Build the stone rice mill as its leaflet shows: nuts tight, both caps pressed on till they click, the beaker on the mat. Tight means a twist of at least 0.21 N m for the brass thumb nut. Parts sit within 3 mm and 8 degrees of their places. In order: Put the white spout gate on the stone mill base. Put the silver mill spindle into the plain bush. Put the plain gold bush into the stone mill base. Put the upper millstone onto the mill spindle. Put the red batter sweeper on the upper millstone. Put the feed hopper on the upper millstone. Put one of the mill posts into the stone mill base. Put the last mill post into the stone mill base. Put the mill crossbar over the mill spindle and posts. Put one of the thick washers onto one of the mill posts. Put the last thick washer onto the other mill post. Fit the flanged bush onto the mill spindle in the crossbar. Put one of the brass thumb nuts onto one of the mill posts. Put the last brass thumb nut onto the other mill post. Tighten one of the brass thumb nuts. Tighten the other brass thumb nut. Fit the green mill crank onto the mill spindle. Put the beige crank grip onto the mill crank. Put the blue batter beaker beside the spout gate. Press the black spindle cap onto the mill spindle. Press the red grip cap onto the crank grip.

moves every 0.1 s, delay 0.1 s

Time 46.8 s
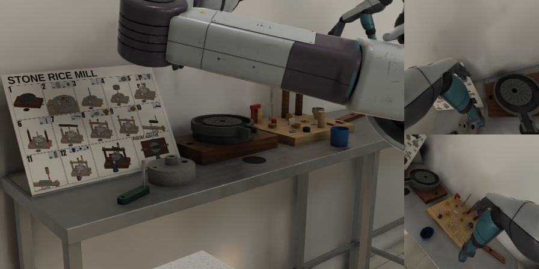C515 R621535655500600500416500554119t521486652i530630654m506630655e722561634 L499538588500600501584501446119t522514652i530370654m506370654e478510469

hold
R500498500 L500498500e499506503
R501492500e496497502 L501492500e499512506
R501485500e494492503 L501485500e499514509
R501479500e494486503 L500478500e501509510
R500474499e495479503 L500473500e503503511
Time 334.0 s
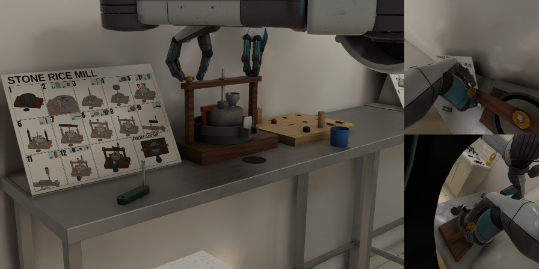C515 R539548635500600499465499406029t521533653i534583655m509583655e651513637 L492546597498600500600502500030t521467653i534417654m509417655e465498496

Rt500506500 Lt500495500e500487499
Rt500502500i500494500m500494500 Lt500495500i500504500m500499500e500489499
R499500499t500504499i500498499m500498499 L499500500t500501500i500504500e500487498
R499501499500503499500t501511496i499495498m500495497 L499501499500503499500i500504500e499489496
R500500500500518499500t502519494i499494497m499493496 L499500500500518499500t500496499i499501500m500504499e494491482
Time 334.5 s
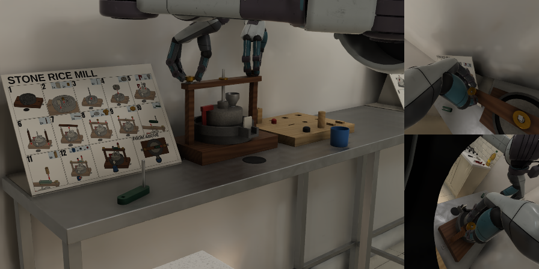C515 R539547634500600499465499406021t521536654i534577655m509578655e651513637 L492546597498600500600502499024t521464654i534422655m509418655e465493496

R501501500500536500500t502519494i499492497m499492496 L500501499500535499500t501488497i499503499m500508498
R502500501501548501500e553495500 L499499498500548500500t501482495i499505498m500510497e484497450
R501500499501552501500m500492497e555476500 L500499497501553500500t501483495i499507497
R500499499501550501500e549463499 L499498497501550499500m500509497
R500500499500545502500e538468498 L498498498501545499500i499507498
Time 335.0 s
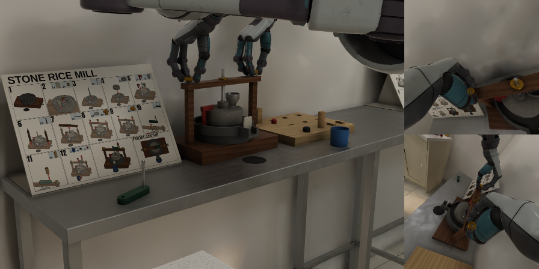C515 R539548634501600500414501449018t521539653i534577654m509578654e667509637 L492547597498600499577501437019t523461653i534423654m509420655e460490479

R500500500500541502500 L498499499501541499500
R501500501501540502500 L498499500501540499500t499484495e496505468
R501500500501540501500 L498498500501539498500
R501500500501539501500 L498498500501539498500
R500501500501538501500 L498500499501539498500
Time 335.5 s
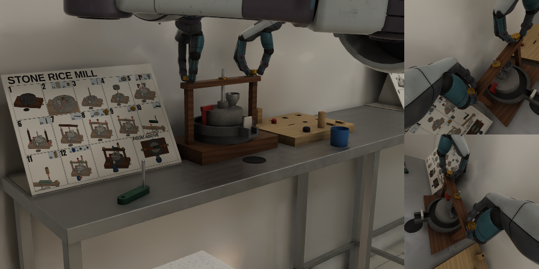C515 R539548634500600500401500511018t521539653i535577654m509578654e680498636 L492546596498600500525501403019t523461653i534424654m509420655e457492462

R500500500501538500500 L497500500501538499500e499508494
R500500501501538500500 L497500501501537499500
R500500501501539500500e476494503 L498500501500539499500e500519511
R500500501501541499500 L499500501499541499500e502534521
R499500501501542499500 L499500501499543499500e506548533
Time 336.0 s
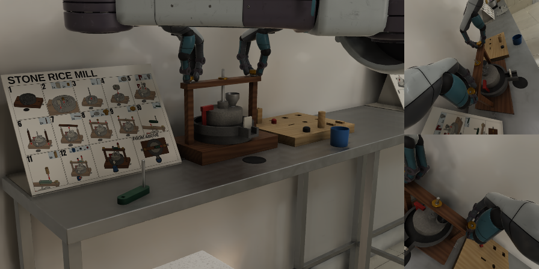C515 R539548634499600500433500574018t521539653i535577654m509578654e674496637 L491546596499600502454501411018t523461653i534424654m509420655e457497461

R499500500501547498500 L499500501499548499500e511552546
R499500500501553498500 L499500501499554500500
R499500500501549498500e444492498 L499500501499550500500
R499500499501538499500e457479496 L500499501499539500500
R500499499501523498500e472478496 L501499501498523500500
